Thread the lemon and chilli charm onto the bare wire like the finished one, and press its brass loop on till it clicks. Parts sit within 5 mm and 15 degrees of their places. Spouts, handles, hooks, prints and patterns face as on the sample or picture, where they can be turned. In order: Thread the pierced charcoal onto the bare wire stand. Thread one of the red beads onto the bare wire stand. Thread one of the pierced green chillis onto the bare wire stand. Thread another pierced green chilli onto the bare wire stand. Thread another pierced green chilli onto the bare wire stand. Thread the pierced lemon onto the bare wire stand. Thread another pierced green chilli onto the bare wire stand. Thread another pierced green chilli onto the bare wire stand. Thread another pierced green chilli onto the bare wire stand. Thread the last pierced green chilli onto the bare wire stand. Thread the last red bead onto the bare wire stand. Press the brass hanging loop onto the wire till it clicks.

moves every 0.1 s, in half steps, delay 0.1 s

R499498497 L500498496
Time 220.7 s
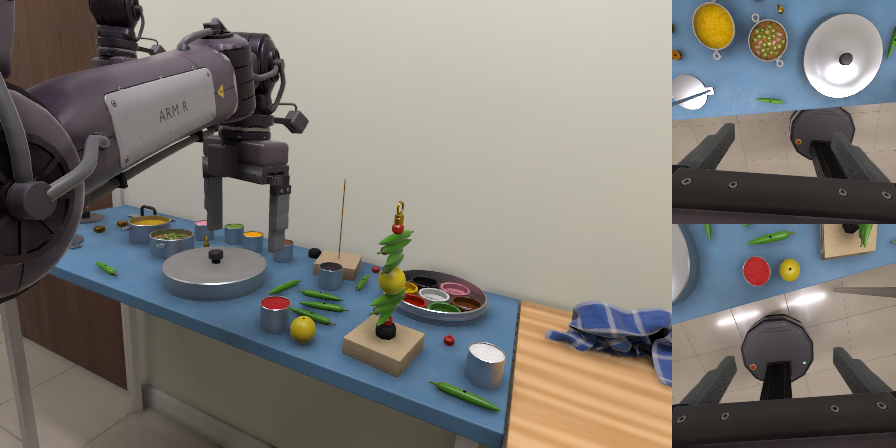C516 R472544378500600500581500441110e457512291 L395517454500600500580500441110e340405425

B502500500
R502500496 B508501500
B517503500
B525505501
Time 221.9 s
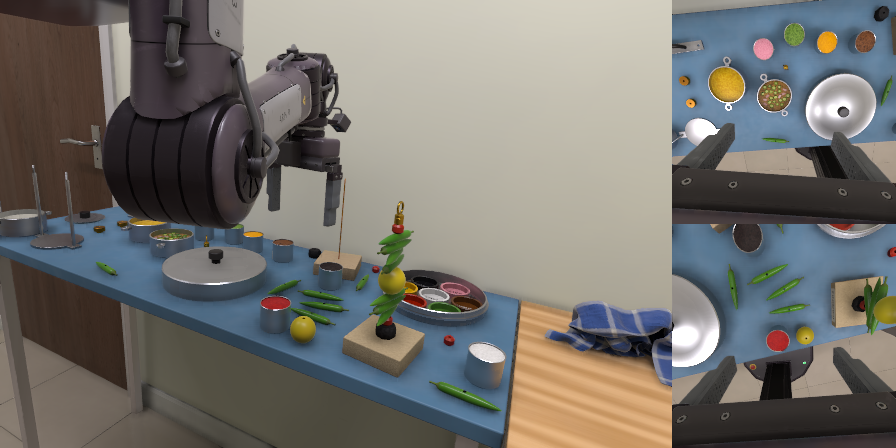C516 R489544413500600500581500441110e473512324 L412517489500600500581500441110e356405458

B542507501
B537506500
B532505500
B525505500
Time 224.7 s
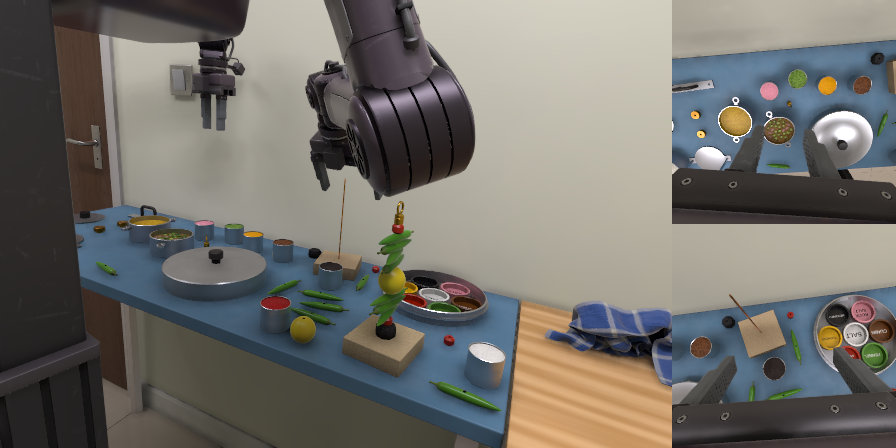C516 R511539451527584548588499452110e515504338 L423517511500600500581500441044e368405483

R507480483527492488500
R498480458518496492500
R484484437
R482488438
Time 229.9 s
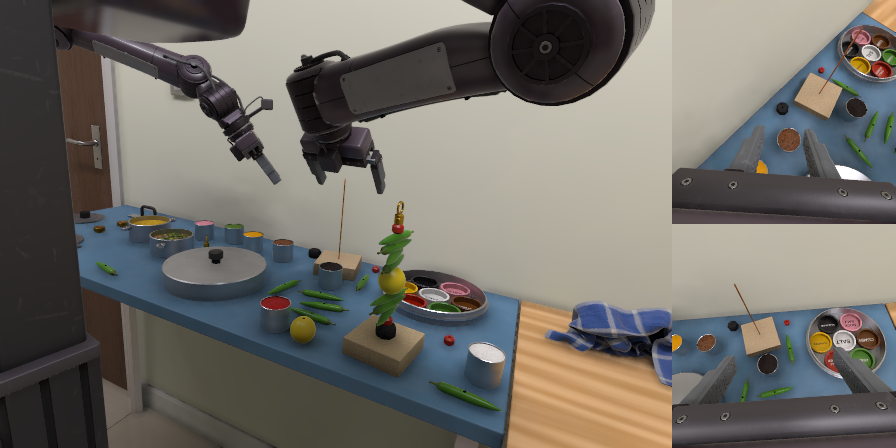C516 R509534436530572562590500456110e541483332 L467544491560579512520500402044e353466474

L532536504
L545552506
L553560508
L554564509
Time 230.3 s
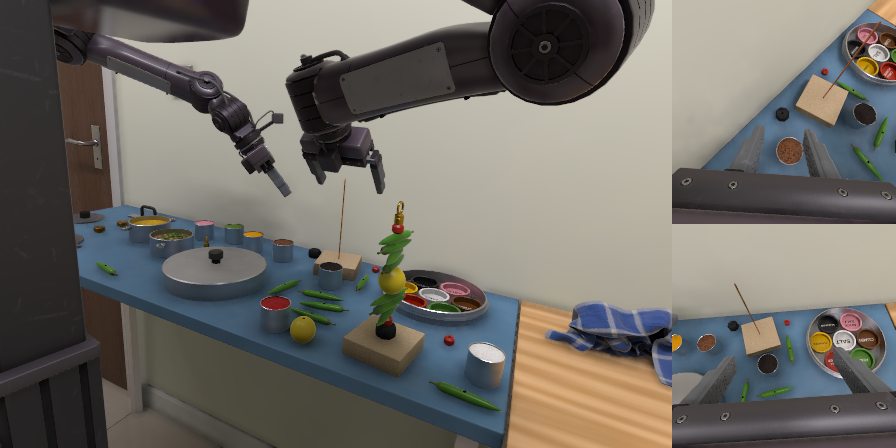C516 R509534436530572562590500456110e541483332 L475553492560579512520499402044e359473475

L553564508
L551564507
L548564508
L542570507
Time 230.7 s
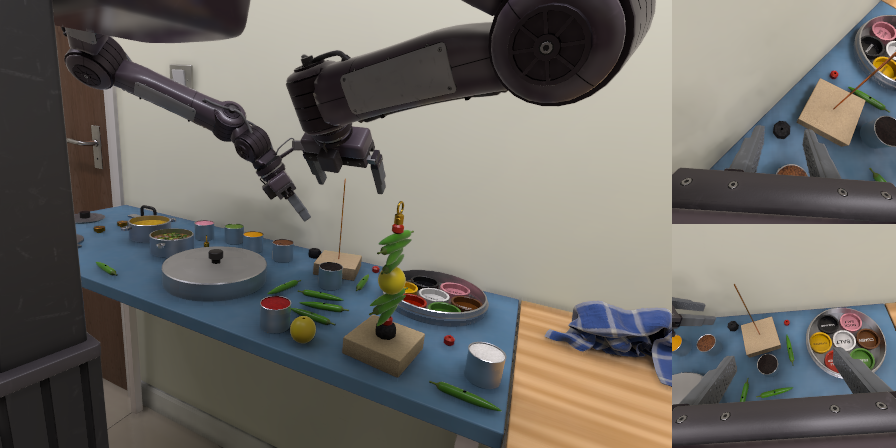C516 R509534436530572562590500456110e541483332 L487568495560579512520499402044e373484474

L532574504e563528489
L517572502502500501500
L504568500
L499552497
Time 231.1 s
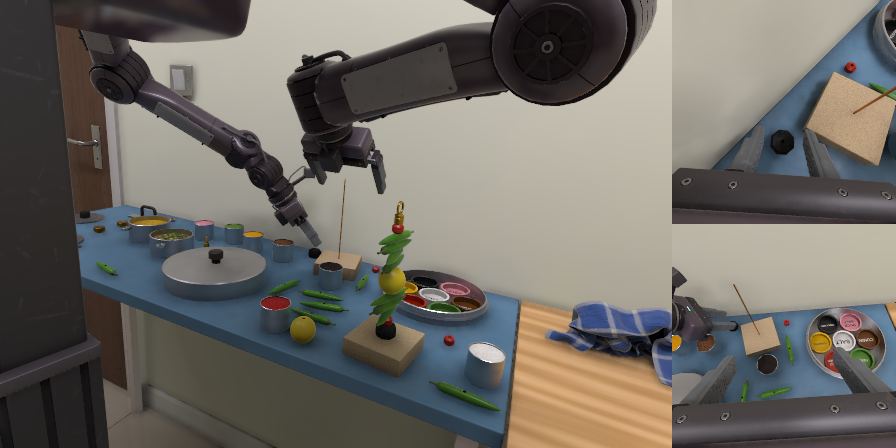C516 R510534436530572562590500456110e541483332 L493584496560579512520500402044e386491471

L498532499
L498516499
L496504498
hold
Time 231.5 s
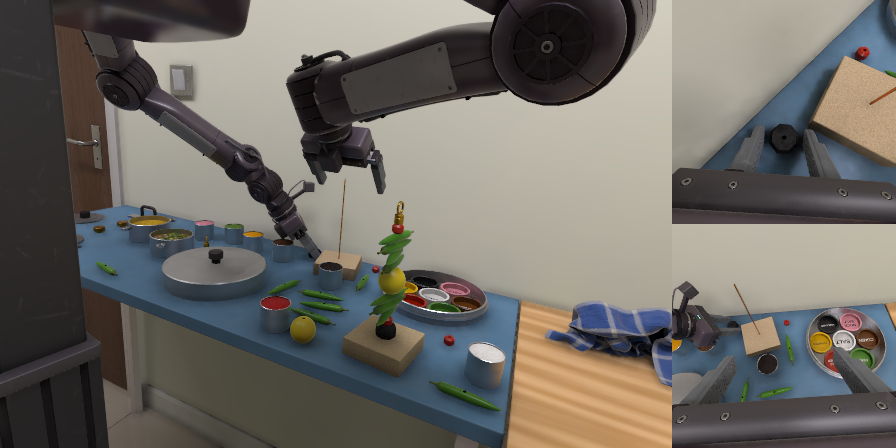C516 R510534436530572562590500456110e541483332 L493591496560579512520500402044e391494468

hold
L498498499500500500486
hold
hold
hold
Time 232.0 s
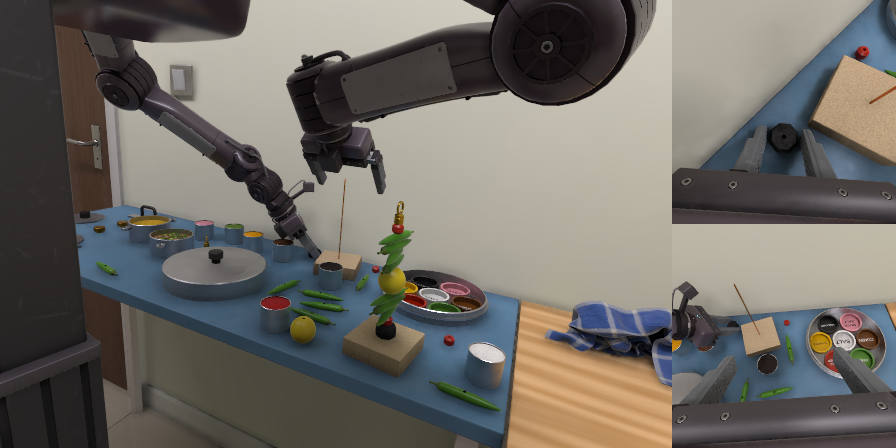C516 R510534436530572562590500456110e541483332 L493591496560579512520500402032e391494468

hold
hold
L499472497
L499444493
L500422487
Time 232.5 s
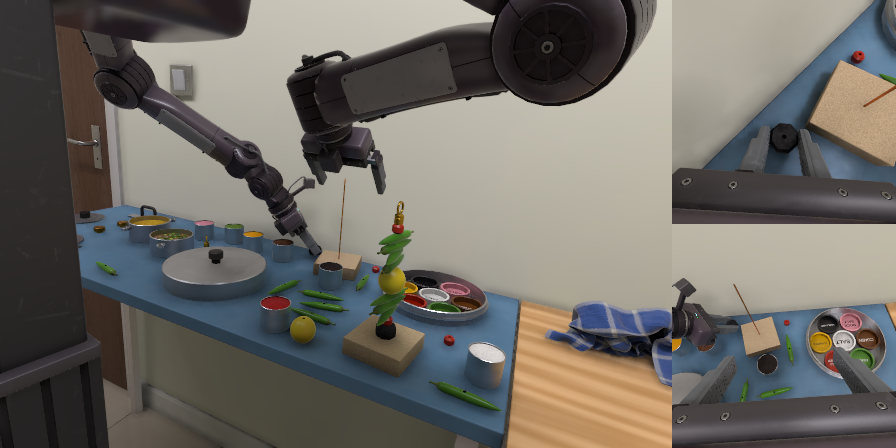C516 R510534436530572562590500456110e541483332 L493587496560579512520500402031e390493469

L503406474500502500500e464472524
L507402463500506500500
L508404452500508500500
L512410440501508498500
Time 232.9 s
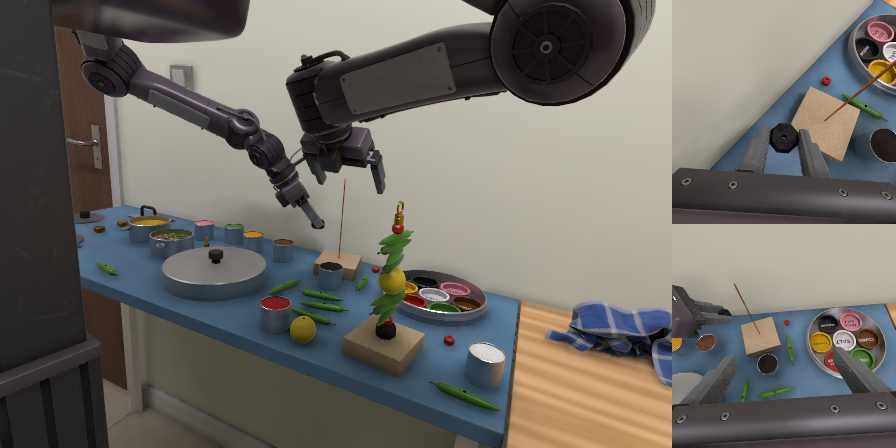C516 R509534436530572562590500456110e541483332 L494567489560579511517500401031e381488473

L513414434500508500500
L512416432500508500500
L514416432500508500500
L518416437e523492512
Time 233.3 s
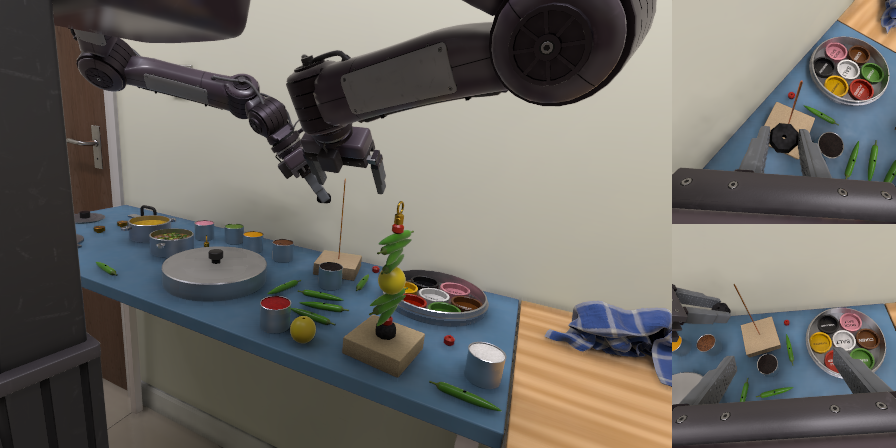C516 R510534436530572562590500456110e541483332 L497548475561579508511501401031e378485475

L526416453e537492516
L534438491
L542464528
L535484540
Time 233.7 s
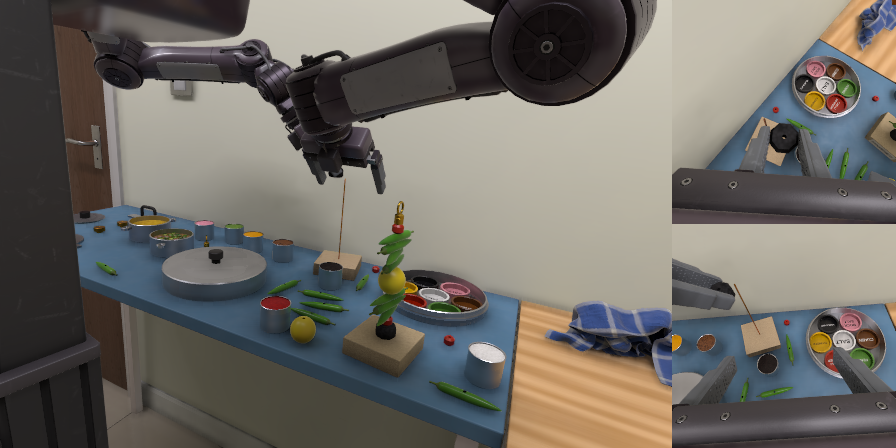C516 R509534436530572562590500456110e541483332 L504532469561579507510501401031e385483478

L520496534
L507498520
hold
hold
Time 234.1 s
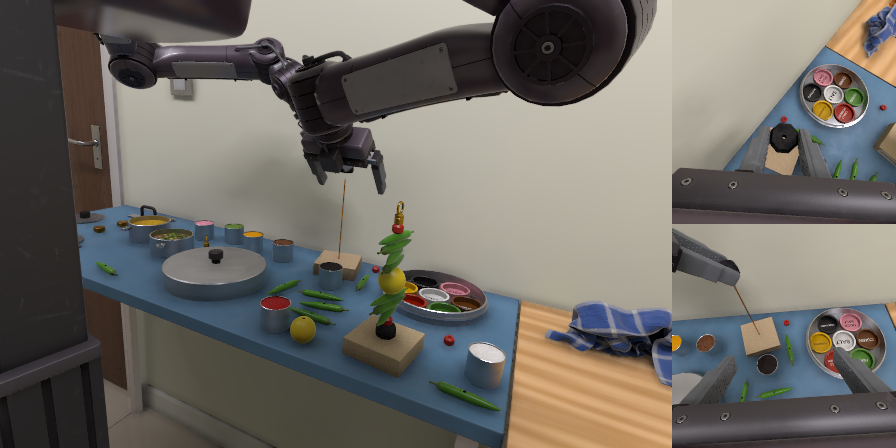C516 R510534436530572562590500456110e541483332 L508531476561579506510500401031e390482479

hold
L499502497500500500494
L498504499
L498506499
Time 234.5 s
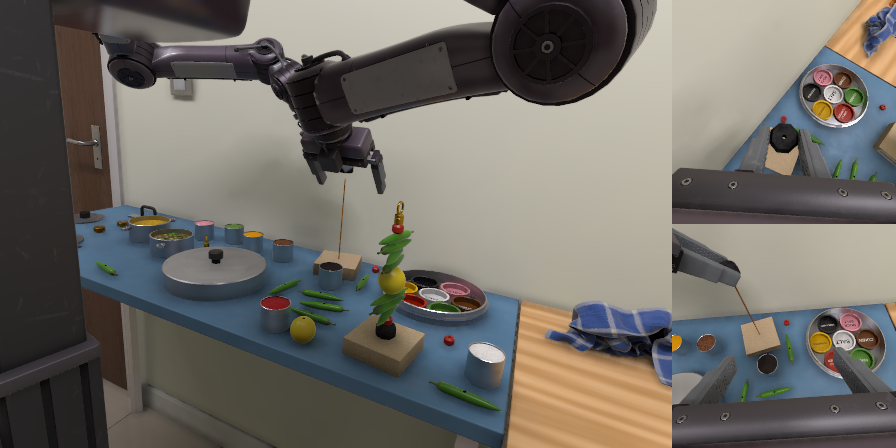C516 R510534436530572562590500456110e541483332 L508532475561579506510500401031e390482479

L498508499
L497508496
L497508496
L498508499
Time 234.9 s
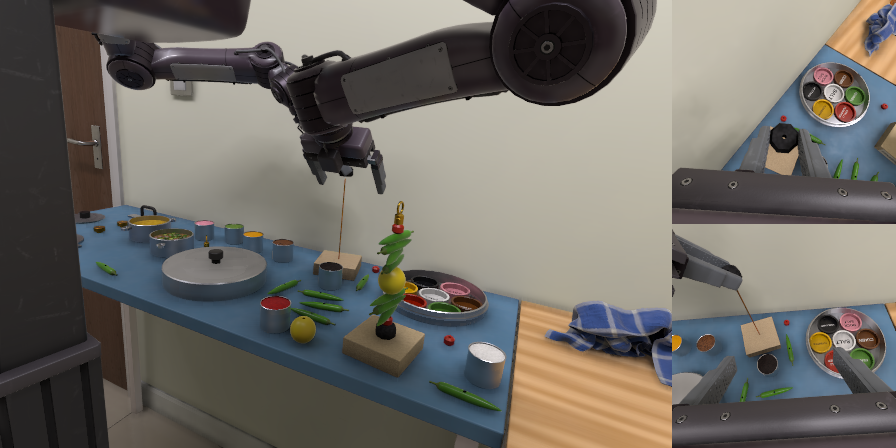C516 R510534436530572562590500456110e541483332 L508533475561579506510500401031e390483479

L498508499
L498508499
L498508499
L496508498
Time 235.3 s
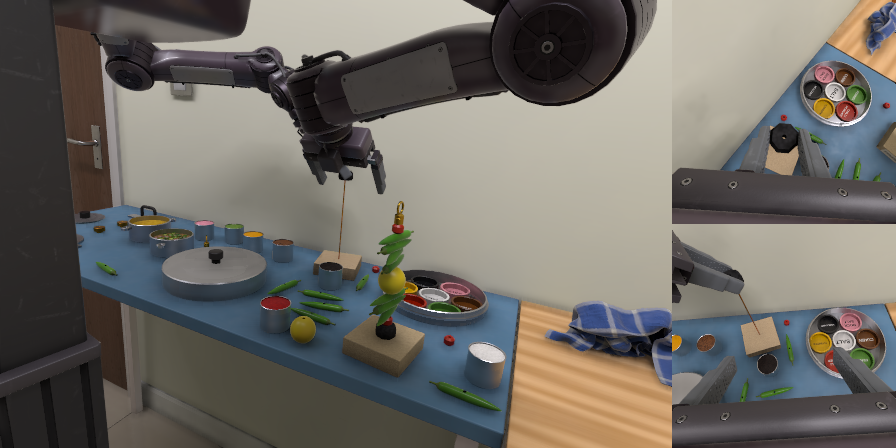C516 R510534436530572562590500456110e541483332 L508536475561579506510500401031e390484478

hold
L498500499
hold
hold
L498522499
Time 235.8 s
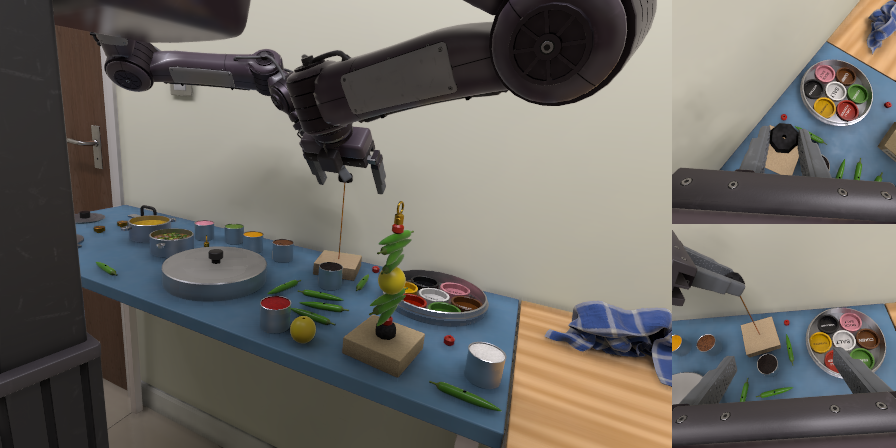C516 R510534436530572562590500456110e541483332 L508537475561579506510500401031e390484478

L498548499
L496568498
L498580499
L498586499
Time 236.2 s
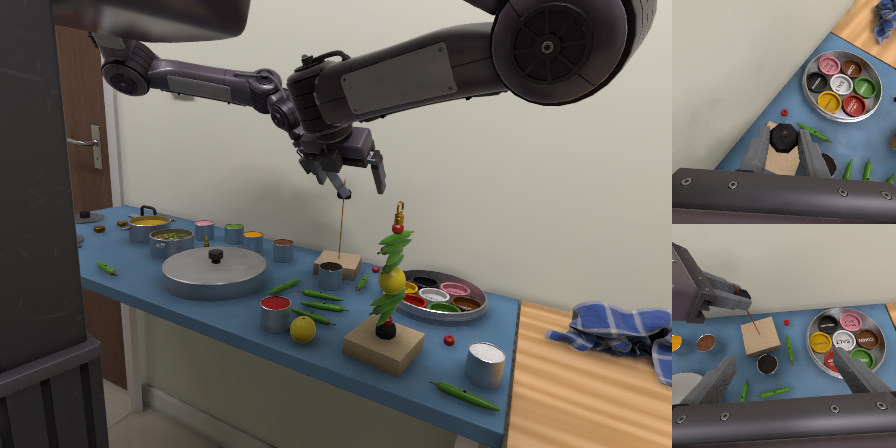C516 R510534436530572562590500456110e541483332 L508549475561579506510500400031e389486476

L498586499e512516486
L496586498
L498584499
L497578496
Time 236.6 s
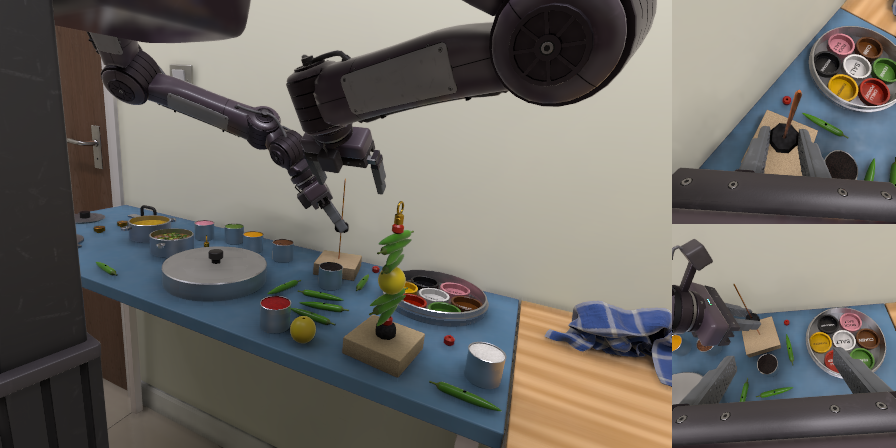C516 R510534436530572562590500456110e541483332 L508569475561579506510500400031e392491472

L496568498
L498552499
L498534499
L498514499
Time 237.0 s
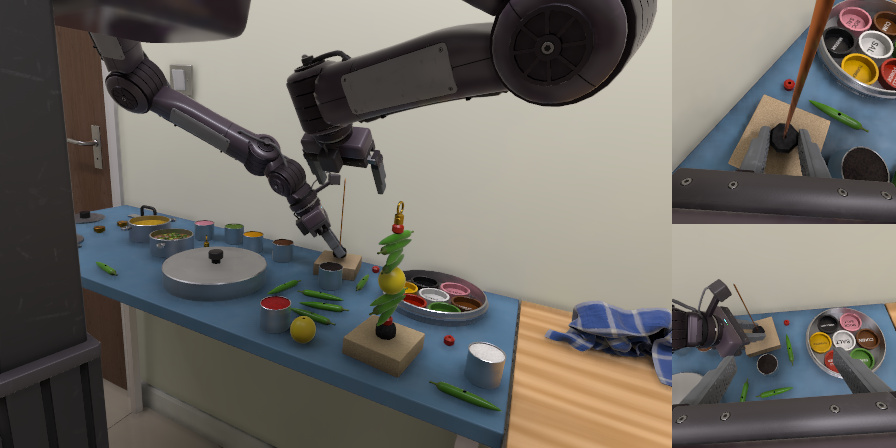C516 R510534436530572562590500456110e541483332 L508582475561579506510500401031e396495467

hold
L496500498
hold
R496502498500500500460 L498500499500502500512
R496520495500496500460
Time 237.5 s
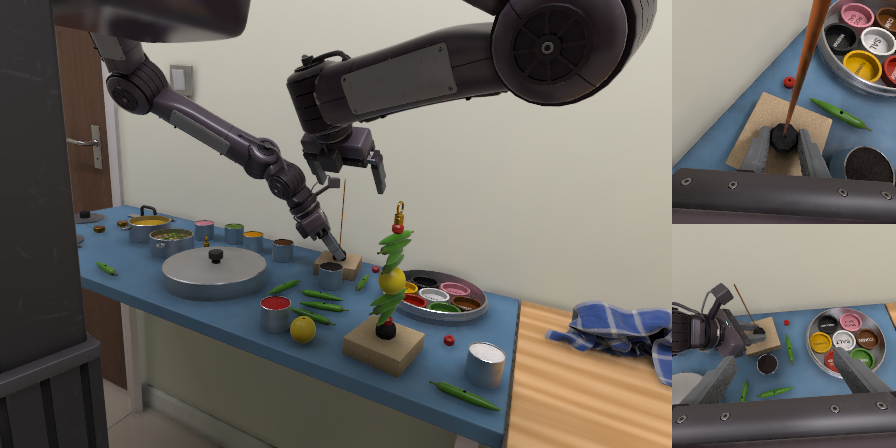C516 R510534436530572562590500456110e541483332 L508584475561579507510501401031e397495467

R497544494498492499460 L498500499500500500500
R501568498497484501460e503488486
R508582511496478503460e506488494 L496494498
R520576534495474502460e505498512 L483480498
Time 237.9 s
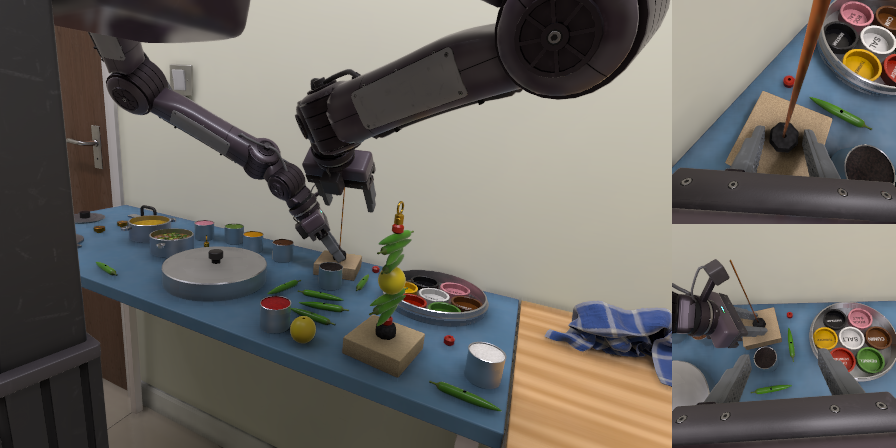C516 R510545437525573563593499464070e541481329 L508584475561579506509500400043e397495467

R527562556494472503460e505510532 L463464496
R531548572492470502460e507514549 L446444495501498498500
R536536581492470502470e507516563 L434430491499498497500
R537530582493470501500e505516574 L432424486500496496500
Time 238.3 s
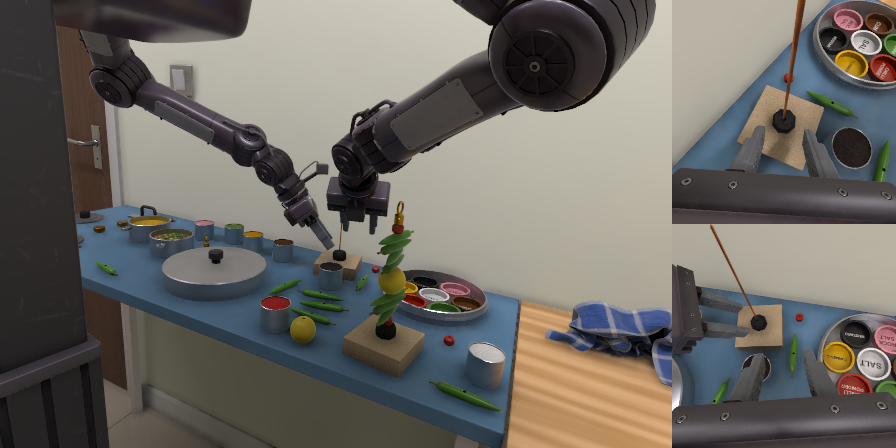C516 R517559450510577563599500485036e542483335 L500574474562579507511501401043e387493469

R536530579493470501500 L433420484501492494500
R537534577493470501500 L437418482501492494500e422454510
R536536572493472501500 L438416480499492493500
R531540560494478499500 L440418481499490493500
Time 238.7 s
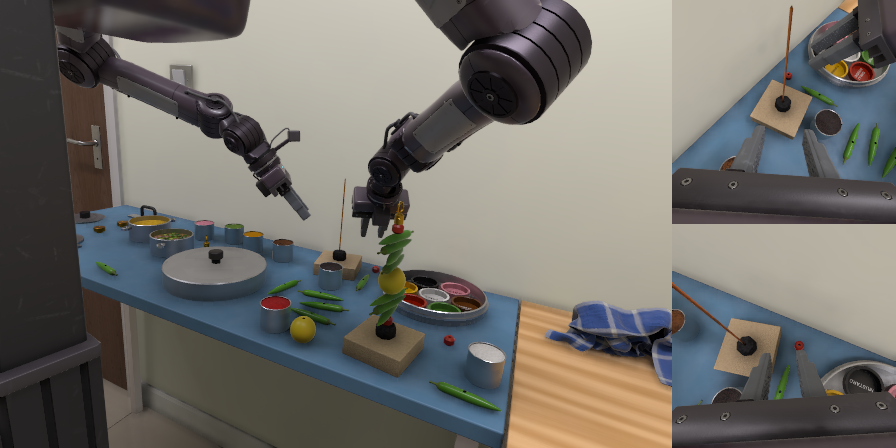C516 R526567468495580560600500508027e543486352 L485556471564576511516501401043e368484472

R523544545496484498500 L440420481501490494500
R513540523496490498500 L446426482501492494500
R505530507498494499500 L452436483501494494500
R502516501500496500500 L464450487502496496500
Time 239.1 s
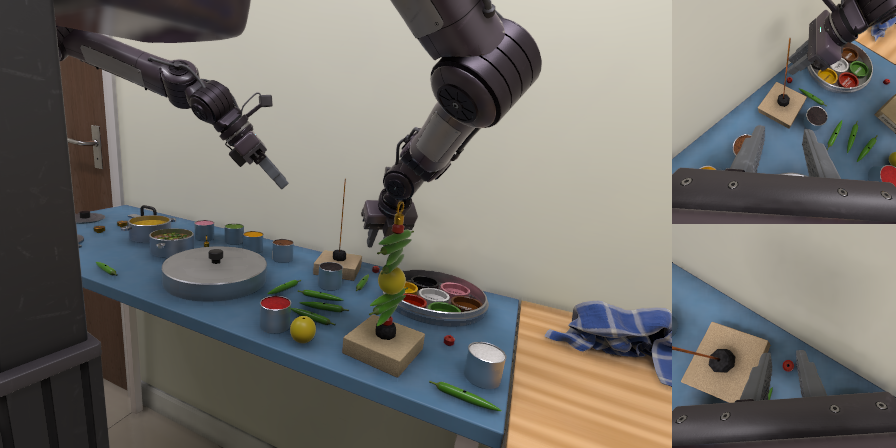C516 R530576477489582556598500519027e539488368 L473539467567573515522500403043e353472471

L476468489501498498500
L489484494
hold
hold
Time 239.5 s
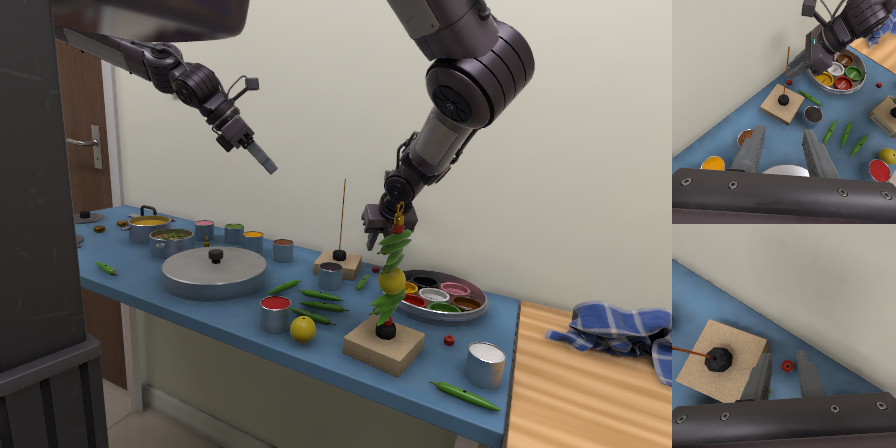C516 R530577477488582556598500521027e538488369 L468533466568572517524500403043e347464470

hold
hold
hold
R502498496
hold
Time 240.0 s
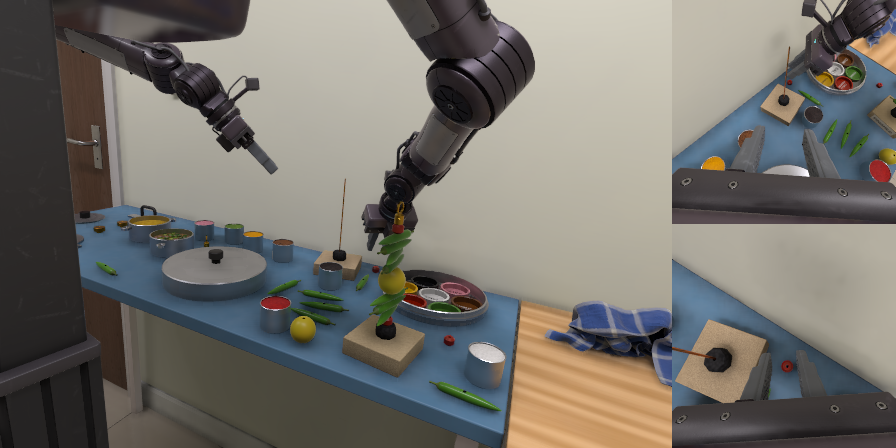C516 R530577477488582556598500520027e538488369 L468534466568572517524500403043e347464470

L499500497
hold
hold
R500518500
R500538500
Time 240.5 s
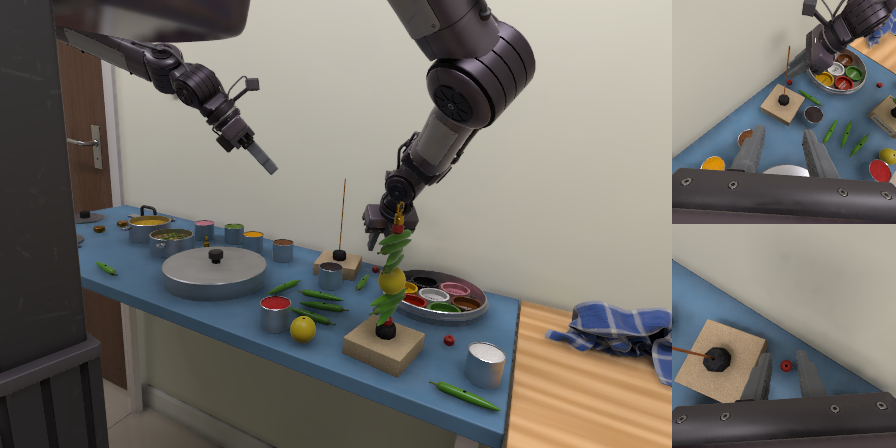C516 R531578477488582556598500520027e538488369 L468534466568572517524500403043e347464470

R498548499
R498548499
R499540497
R499526497
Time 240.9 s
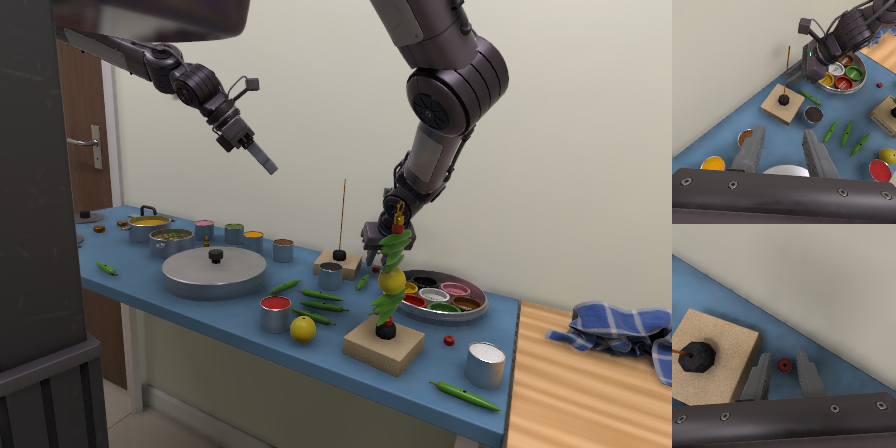C516 R530589478488582556598500520027e534491374 L468534466567572517524500403043e347464470

R499512497
hold
hold
R501498498500500500486
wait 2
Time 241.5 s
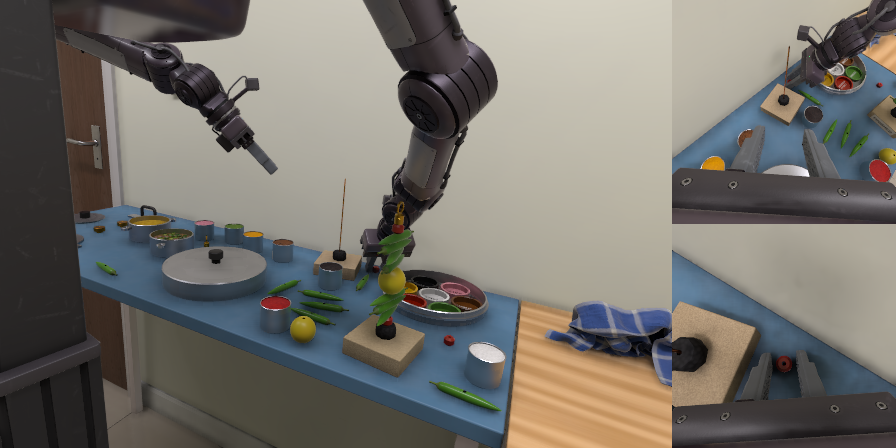C516 R531591478488582556598500520027e532492376 L468534466568572517524500403043e347464470

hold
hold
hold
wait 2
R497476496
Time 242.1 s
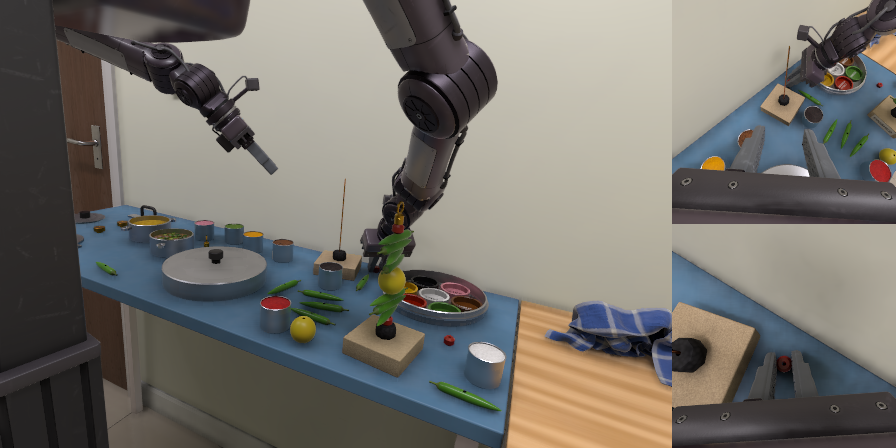C516 R531591478488582556598500520017e532492376 L468534466568572517524500403043e347464470

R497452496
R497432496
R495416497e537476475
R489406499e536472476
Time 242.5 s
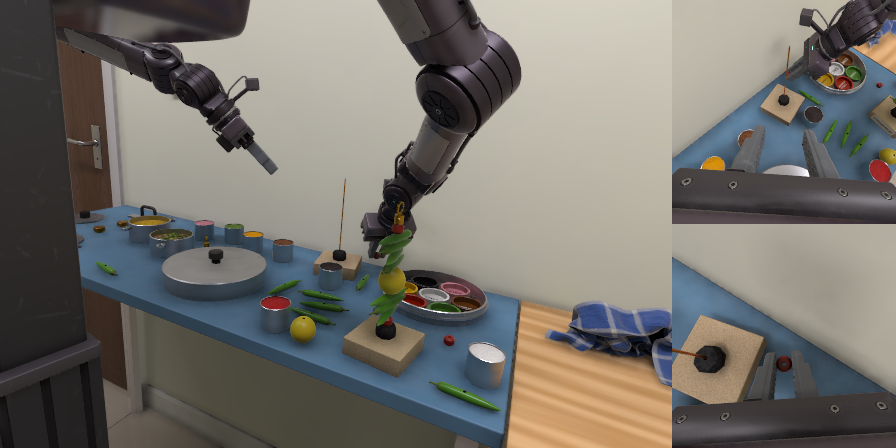C516 R530580478488582556598500520017e536490371 L468534466568572517524500403043e347464470

R485406499500500500500e528474481
R480406498
R477406496
R477406496
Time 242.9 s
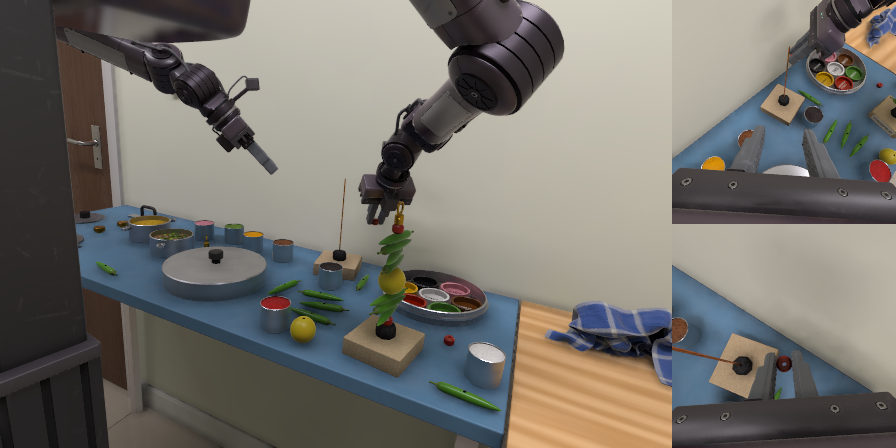C516 R527561478489582556598500520017e543484365 L468534466568572517524500403043e347464470

R474408497
R465414497
R456422497
R447442496
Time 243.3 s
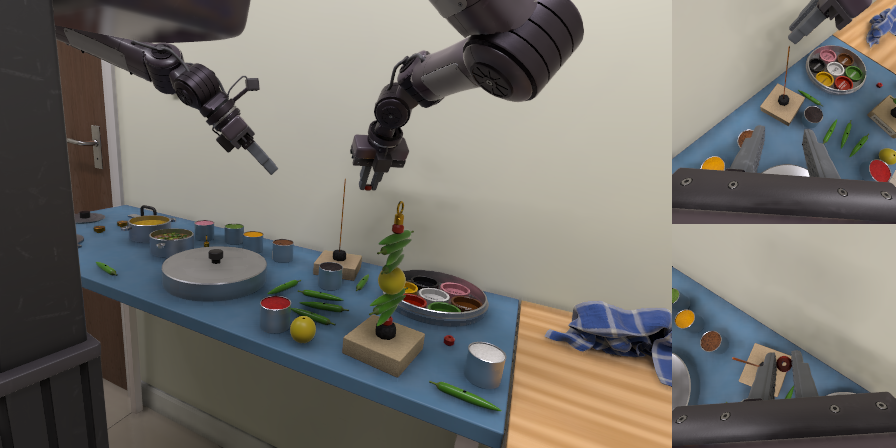C516 R520539477489582556598500520017e546480364 L468534466568572517524500403043e347464470

R443466496e498498520
R452486496
R466496495
R481500497
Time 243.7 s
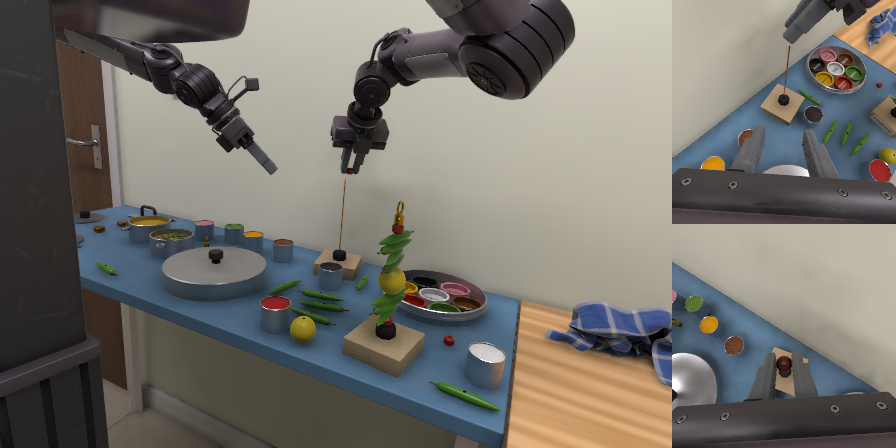C516 R510533477489582556598500520017e546480367 L468534466568572517524500403043e347464470

hold
hold
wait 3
R499500497
R500504496
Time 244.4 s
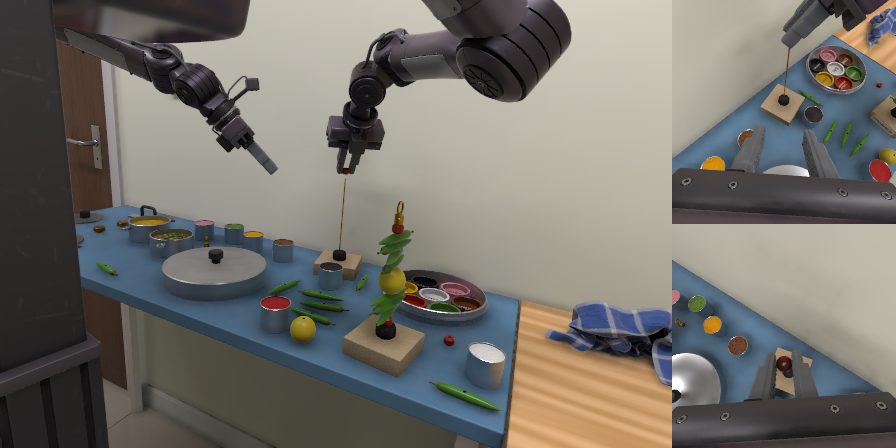C516 R507533477488582556598500520017e546480368 L468534466568572517524500403043e347464470

R500508496
R502508496
R502508496
R499510497
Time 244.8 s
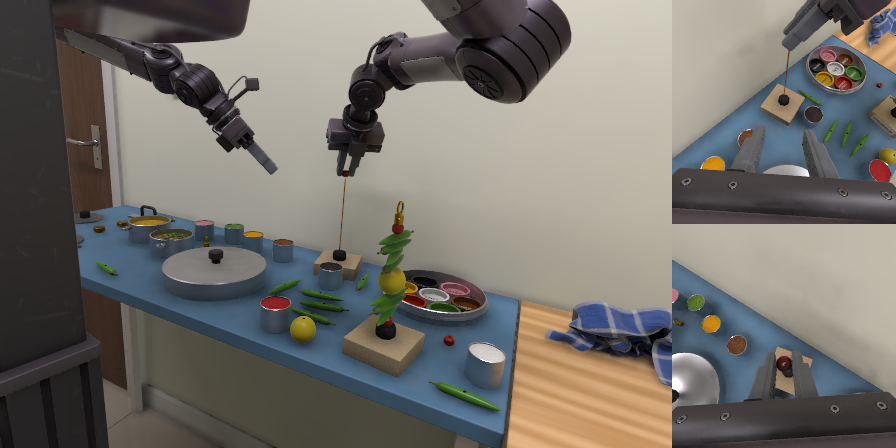C516 R507534476488582556598500520017e545481367 L468534466568572517524500403043e347464470

R499508497
R499508497
R499506497
hold
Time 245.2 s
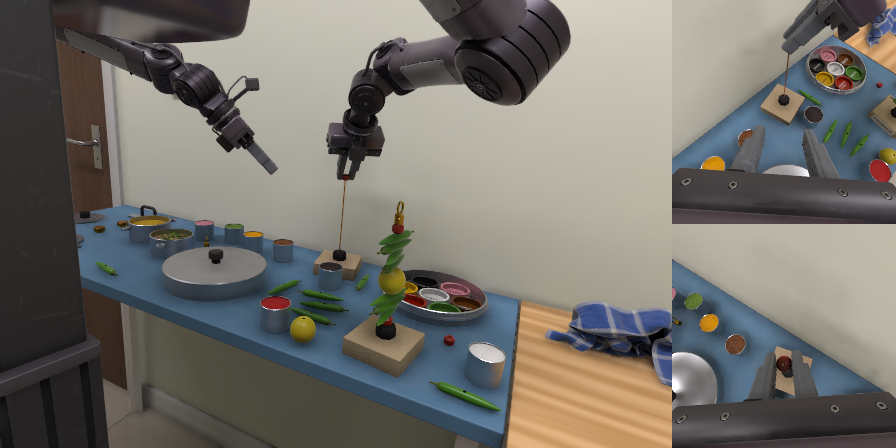C516 R508537476489582556598500520017e545481367 L468534466568572517524500403043e347464470

hold
R499518497
R499542497
R499562497
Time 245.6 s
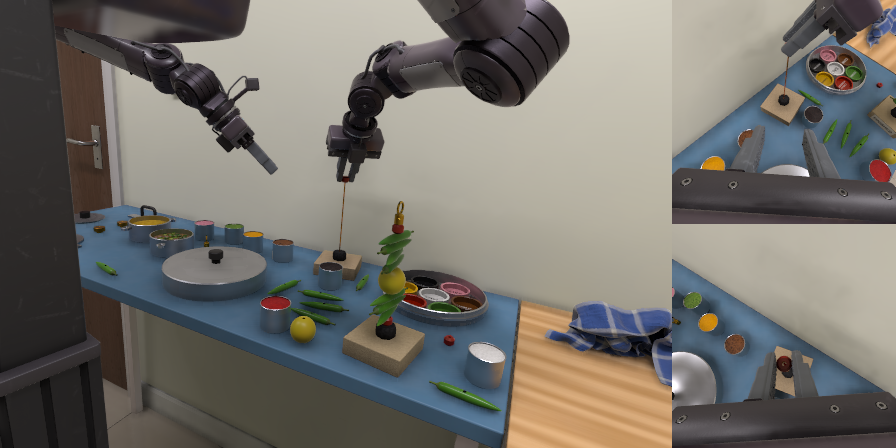C516 R507539476488582556598500520017e545482367 L468534466568572517524500403043e347464470

R499572497
R501578498
R500580496
R500578496e482516508
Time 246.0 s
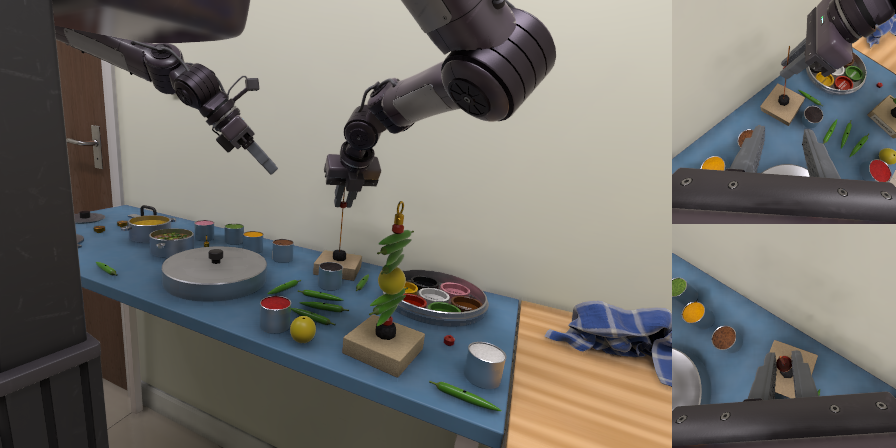C516 R507555477488582556598500520017e541487366 L468534466568572517524500403043e347464470

R499576497e482516513
R501570498e481516515
R499560497
R500542496
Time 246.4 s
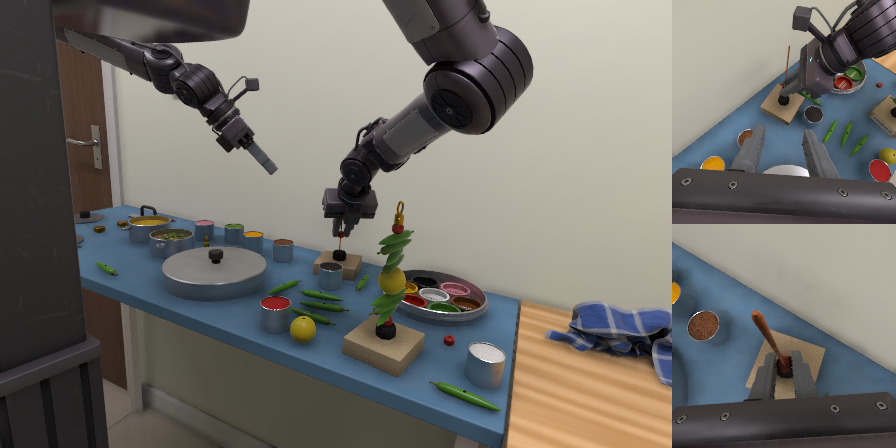C516 R508572477488582556598500520017e537490368 L468534466568572517524500403043e347464470

R498528495
R499514497
hold
hold
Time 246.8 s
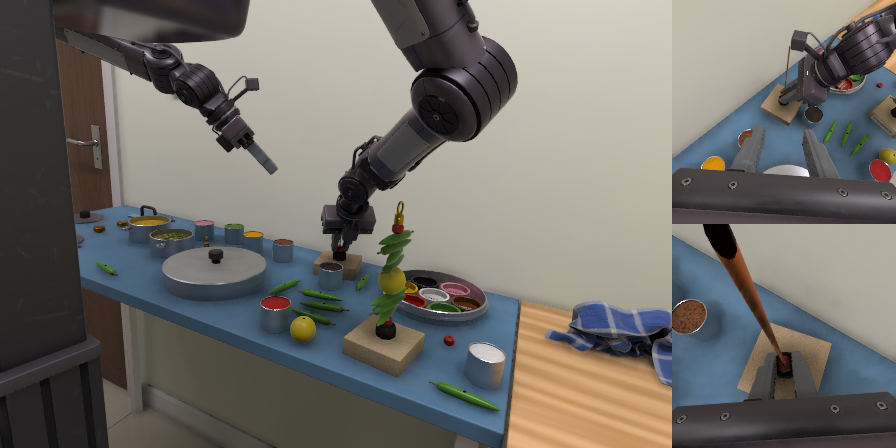C516 R507579476489582556598500520017e534492369 L468534466568572517524500403043e347464470

hold
R501500498500500500512 L499500497500500500481
hold
hold
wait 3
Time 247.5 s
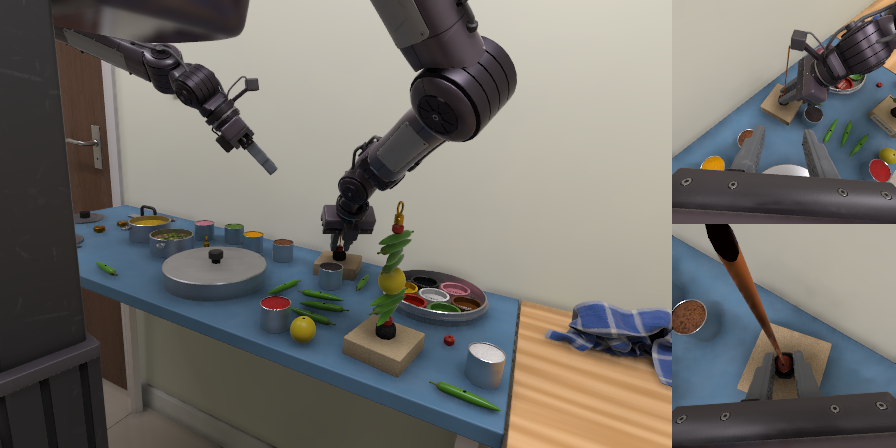C516 R508579476489582556598500520028e534492369 L468534466568572517524500403043e347464470

hold
hold
hold
hold
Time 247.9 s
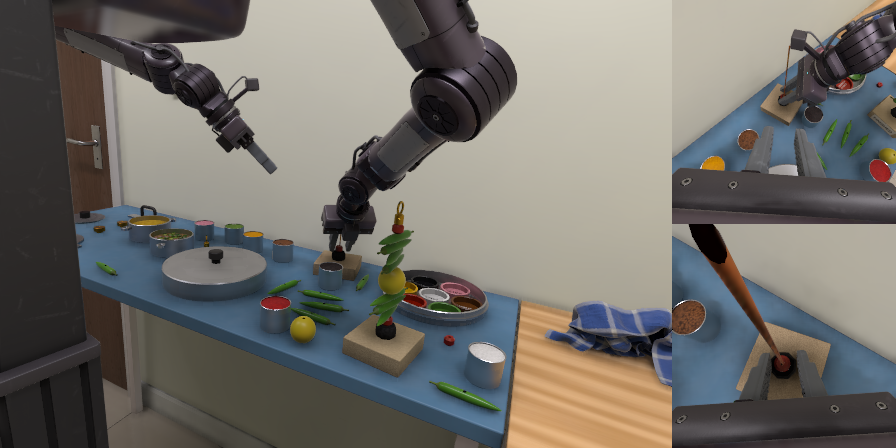C516 R508579477489582556598500520029e534492369 L468534466568572517524500403024e347464470

L508506490500502500500
L520520479501506503500
R500490488 L533536465500510504500
R504474472 L547550452500518504500e553560504
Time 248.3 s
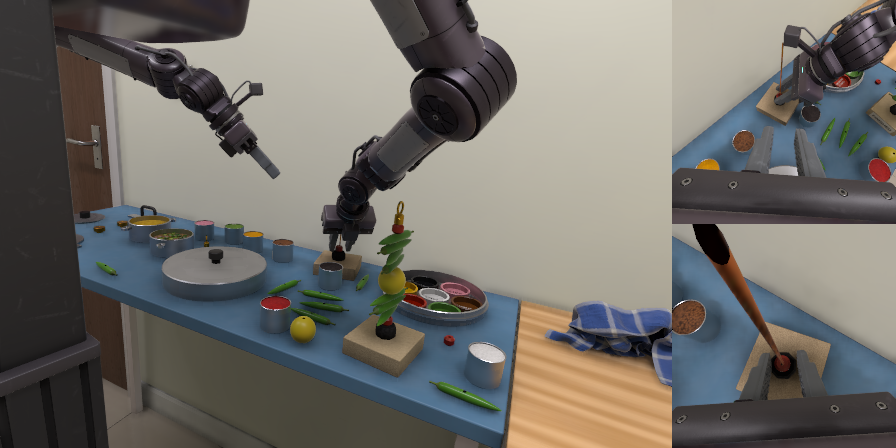C516 R507579476489582556598500520029e534492369 L471537463567573515521500402024e349468470

R514454458 L555560446499524506500e564562503
R521436445 L557562442500526509500e571562500
R525424441504502502500 L555562441500528509500e574556497
R529420443506502501500 L555564441501530507500
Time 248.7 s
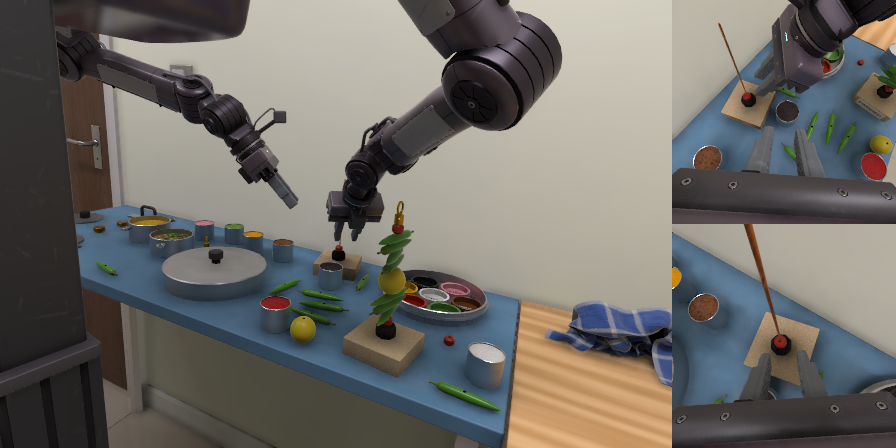C516 R510570468489582556598500520029e540488359 L481549453565576504505500400024e362481471

R534418450506502501500 L553564445501528507500
R537418454508502502500 L549566447501526510500
R538416455508504502500 L543564455501524507500
R538416455508504502500 L534562464502520505500
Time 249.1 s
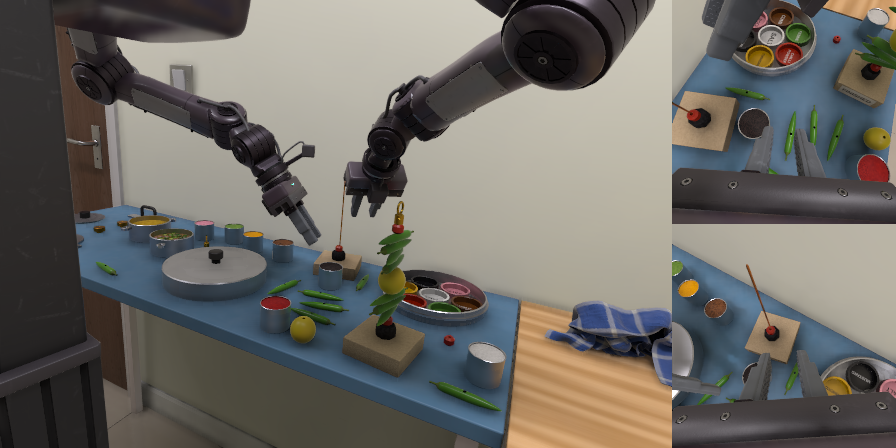C516 R518552457489579561598500518029e548478344 L494564441559580491484500401024e379492468

R537416457509504500500 L520552477503514504500
R537416457509502500500 L507540488501508503500
R534420459508502502500 L499526497500504500500
R529430463506502501500 L498510499500502500500
